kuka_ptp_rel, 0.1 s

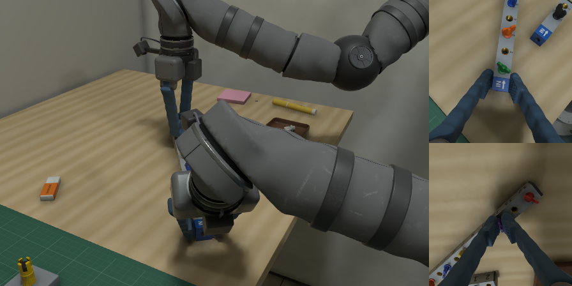R joints 49 -14 27 70 93 143 135, 635 -266 843, 0 0 -100, -54 -84 0, 5. L joints 45 13 -35 68 95 -101 -29, 624 24 820, 2 -59 -81, -100 -4 0, 24. Camera 686 507 1207, -14 -88 -46, -99 15 1

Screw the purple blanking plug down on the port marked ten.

R: PTP_REL {A1 -0.12, A2 -0.12, A3 -0.02, A4 0.28, A5 -0.25, A6 0.19, A7 -0.16}
R: GRIP(27.6)
L: GRIP(0.0)
